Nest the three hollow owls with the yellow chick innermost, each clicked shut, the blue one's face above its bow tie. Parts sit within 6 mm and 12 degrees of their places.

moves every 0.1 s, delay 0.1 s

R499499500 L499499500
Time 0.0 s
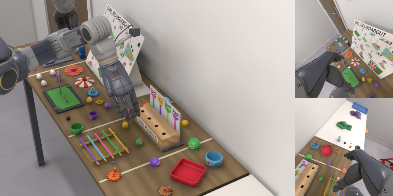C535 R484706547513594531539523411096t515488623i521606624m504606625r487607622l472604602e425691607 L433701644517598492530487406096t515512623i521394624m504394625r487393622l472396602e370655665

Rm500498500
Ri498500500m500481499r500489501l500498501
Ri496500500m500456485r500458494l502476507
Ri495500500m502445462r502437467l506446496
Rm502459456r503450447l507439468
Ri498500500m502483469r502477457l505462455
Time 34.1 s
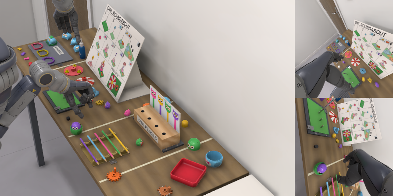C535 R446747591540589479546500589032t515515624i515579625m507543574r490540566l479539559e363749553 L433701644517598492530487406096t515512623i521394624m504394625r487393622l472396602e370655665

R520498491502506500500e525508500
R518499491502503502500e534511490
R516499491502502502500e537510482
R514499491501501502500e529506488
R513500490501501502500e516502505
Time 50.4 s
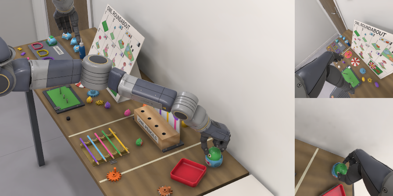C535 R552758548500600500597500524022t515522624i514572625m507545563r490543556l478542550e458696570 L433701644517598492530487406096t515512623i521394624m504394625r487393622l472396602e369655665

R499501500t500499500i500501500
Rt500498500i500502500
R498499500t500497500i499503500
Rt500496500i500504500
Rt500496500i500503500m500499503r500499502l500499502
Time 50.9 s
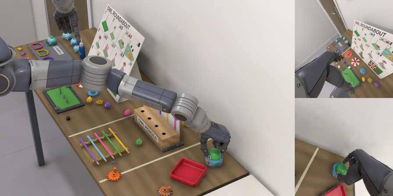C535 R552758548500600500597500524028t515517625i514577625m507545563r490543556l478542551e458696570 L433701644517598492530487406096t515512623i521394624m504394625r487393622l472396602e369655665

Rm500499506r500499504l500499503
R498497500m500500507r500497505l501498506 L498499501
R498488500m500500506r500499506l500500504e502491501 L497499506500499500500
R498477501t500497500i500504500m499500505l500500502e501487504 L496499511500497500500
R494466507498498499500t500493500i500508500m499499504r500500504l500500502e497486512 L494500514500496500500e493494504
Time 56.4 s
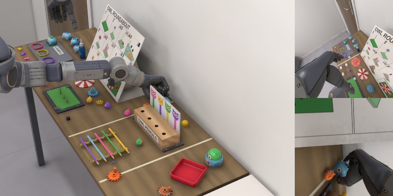C535 R513766629553578466554500584033t514513625i515578625m506544573r490540565l479539559e398719605 L424701668518598495550487414096t515512623i521394624m504394625r487393622l472396602e357652675

Rt502525495i503476494m500500497r500500497
R500500499m500500497r500500497l501501497
R500498499i504476495m500500497
R499490499m500500497r499500497l500500498
R499479500m500500497l500500498
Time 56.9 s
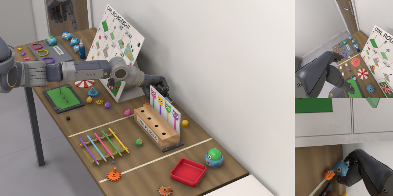C535 R513766629553578466554500584031t515514624i515577625m506543568r491540561l480540555e398719606 L425701668518598495550487414096t515512623i521394624m504394625r487393622l472396602e357652675

R498466501m500500497r500501497l500500498
R497456501e499480511
R497450500m500501498r500501498l500501498e499475513
R497449499e501476511
R500454494e504480508
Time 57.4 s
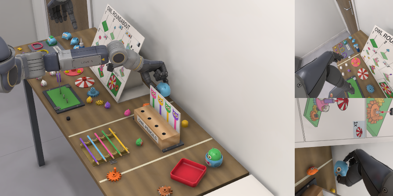C535 R512745629553578466554500584031t515515624i515577625m506544564r490541557l479540552e397709611 L424701668518598495550487414096t515512623i521394624m504394625r487393622l472396602e357652675

R503461488m500501499r500501499l500501499e507482506
R509471479e512486504
R514481472e516490501
R519490463t502524495r499502499e522494498
R522495457e526498495
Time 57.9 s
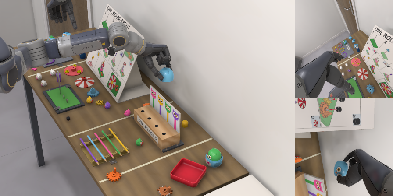C535 R517728620553578466554500584032t515515624i515577625m506545563r490542556l478541551e404702613 L425701668518598495550487414096t515512623i521394624m504394625r487393622l472396602e357652675

R523499453e529499493
R523500453e531498491
R523500453e533498489
R524500453e535498486
R524500454500499500500e535497484
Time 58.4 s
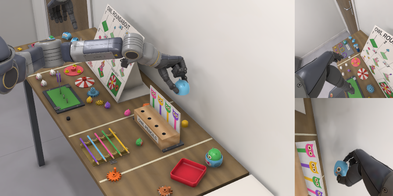C535 R530728594553578466554500584032t515515624i515577625m506545563r490543555l478542551e421701607 L425701668518598495550487414096t515512623i521394624m504394625r487393622l472396602e357652675

R523500454e535497481
R522503453e533499479
R521506453e533500476
R520510454e531501474
R519514455e528504472
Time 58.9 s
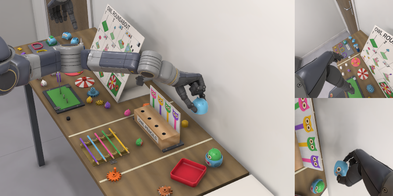C535 R543730569553578466554500584032t515515624i515577625m506545563r490543555l478542551e439700595 L425701668518598495550487414096t515512623i521394624m504394625r487393622l472396602e357652675

R516519458e524506472
R514523462e520507473
R509525471t503524495e514509478
R505525482e507512484
R502520492e503509491
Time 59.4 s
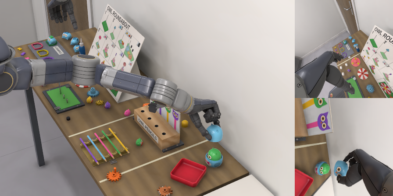C535 R551743549553578466554500584031t516515624i515577625m506545563r490543555l478542551e448704582 L425701668518598495550487414096t515512623i521394624m504394625r487393622l472396602e357652675

R500515497
R498508500
R498504500
hold
hold
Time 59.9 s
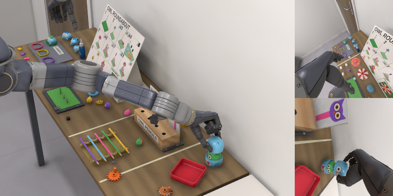C535 R551749548553578466554500584031t516515624i515577625m506545563r490543555l478542551e448707581 L425701668518598495550487414096t515512623i521394624m504394625r487393622l472396602e357652675

hold
R499498500500499500500
R499500500
R499506500500499500500
R499513500500498500500
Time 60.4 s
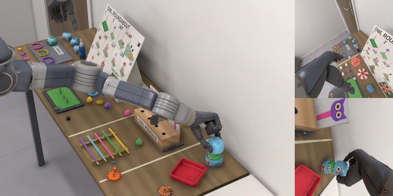C535 R552751548553578467552500585031t516515624i515577625m506545563r490543555l478542551e448707581 L425701668518598495550487414096t515512623i521394624m504394625r487393622l472396602e357652675

R499515500
R499514500t500524495i502475494
R499510500
R498507500
R498506500
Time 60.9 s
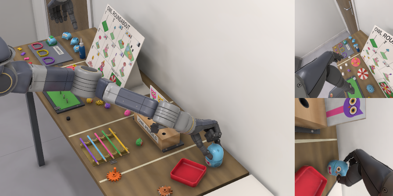C535 R552758548554578468552500586031t516515624i514577625m506545563r490543555l478542551e448711579 L425701668518598495550487414096t515512623i521394624m504394625r487393622l472396602e357652675

R499505500
R499504500e500499500
R499506500
R499506500500500500500
hold
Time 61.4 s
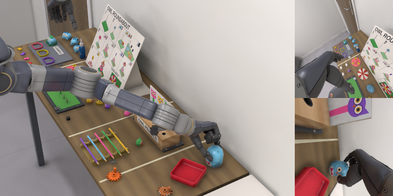C535 R552759548555577468552499586032t513514624i513577625m506545563r490543555l478542551e447711579 L424701668518598495550487414096t515512623i521394624m504394625r487393622l472396602e357652675

hold
R499506499
R499508499t505524496
R499509499
R499510499
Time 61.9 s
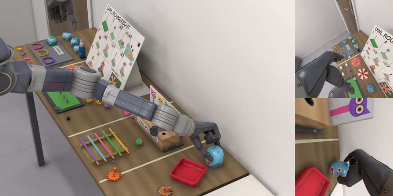C535 R552759548555577468552499586032t513514624i513577625m506545563r490543555l478542551e447711579 L424701668519598495550487414096t515512623i521394624m504394625r487393622l472396602e357652675

hold
R499510499
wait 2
R499503499
R499497499t504519498i503482497
R499496499t501506500i501494500
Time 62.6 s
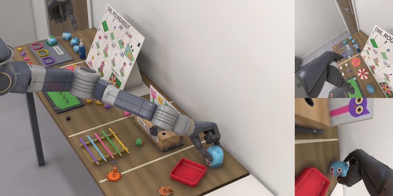C535 R552759548554578468552500586032t514514624i514577625m506545563r490543555l478542551e447711579 L425701668518598495550487414096t515512623i521394624m504394625r487393622l472396602e357653675

R499496500t499499500i500501500
Rt498498500i500502500
R498495500t498497500i499503500
R498490499t499496500i500504500
R499484500t501494500i501508500m500499505r500498504l500499504
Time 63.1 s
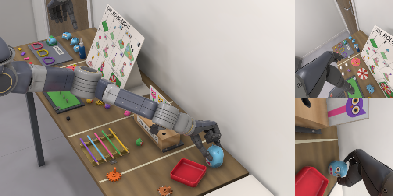C535 R552757548554578468552500586038t513510624i513581625m506545563r490543555l478542551e448710579 L425701668518598495550487414096t515512623i521394624m504394625r487393622l472396602e357652675

R499476500m500498507l500499503e503488504
R498471500t502498500m500498507r500498507l501498506e503485506
R495470500m500500506r500500504l500499503e501487507
R491473500m500500504r500500502l500500503e499490508
R486476500m500500503r500500502l500500502
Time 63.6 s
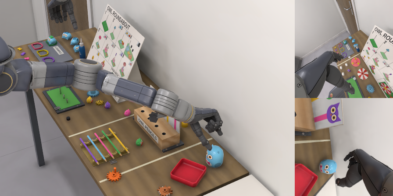C535 R550743548554578468552500586044t515506624i514587625m506543572r490541562l478540557e448704582 L425701668518598495550487414096t515512623i521394624m504394625r487393622l472396602e357652675

R482479499m500500502
R476482499r500500502
R472484499r500500502l501500501
R470486499
R470488499e488499514
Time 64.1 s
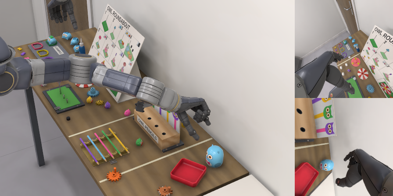C535 R537733548554577468552499586044t515506624i514587625m506543574r490541565l479539559e443704589 L425701668518598495550487414096t515512623i521394624m504394625r487393622l472396602e357652675

R474491499r500499501e490498511
R481493499e493499508
R490496500
hold
hold
